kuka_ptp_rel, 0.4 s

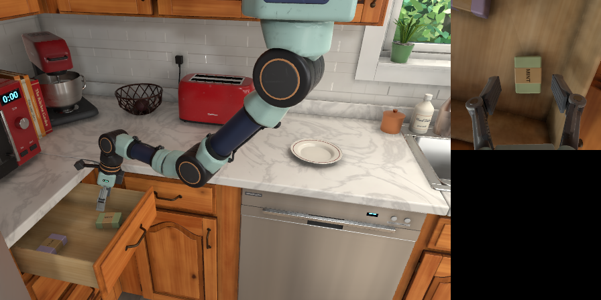R joints 16 32 62 10 -79 147, 575 -119 106, 30 10 -95, 29 -96 0, 70. Torso joints 400. Camera -15 637 800, 19 -85 -50, -98 -22 1

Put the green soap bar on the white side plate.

PTP_REL {A1 0.00, A2 1.01, A3 -7.38, A4 0.16, A5 6.30, A6 -0.59}
